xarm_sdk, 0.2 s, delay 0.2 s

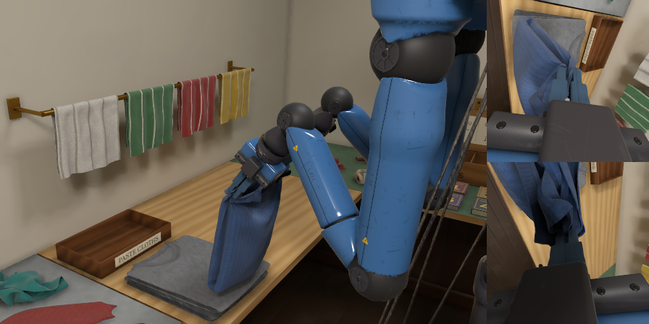R 437 -122 369, 60 0 -80, 80 0 60, 4. L 437 104 369, 60 0 -80, 80 0 60, 7. Base. Camera -65 910 769, 49 -81 -33, -85 -52 2
right.set_servo_cartesian([437.1, -122.0, 369.1, 142.9, 0.1, 89.8])
right.set_gripper_position(32)
left.set_servo_cartesian([437.1, 104.5, 369.2, 142.9, 0.1, 90.1])
left.set_gripper_position(66)
base.move(0.0, 0.0, 0.0)

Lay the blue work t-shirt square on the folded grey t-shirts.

right.set_servo_cartesian([422.1, -124.7, 326.2, 146.3, 0.3, 90.7])
right.set_gripper_position(0)
left.set_servo_cartesian([418.4, 101.4, 326.1, 146.3, 0.2, 91.0])
left.set_gripper_position(55)
